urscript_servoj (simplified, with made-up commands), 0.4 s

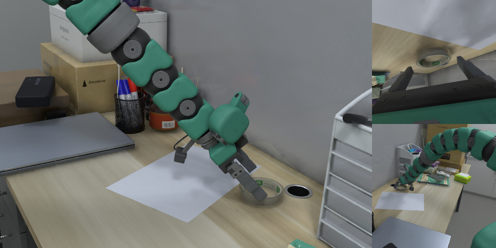R joints -8 25 -5 15 -6 0 10, 833 214 39, 65 18 -74, -27 96 0, 110. Torso joints 342. Camera 885 -623 472, -21 91 -36, 97 24 3
servoj([-0.1437, 0.4375, -0.0938, 0.2677, -0.1049, 0.0036, 0.1788])
rq_move(0)
set_torso([0.342])

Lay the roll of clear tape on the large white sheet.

servoj([-0.1783, 0.4624, -0.0619, 0.2421, -0.1241, 0.0119, 0.1619])
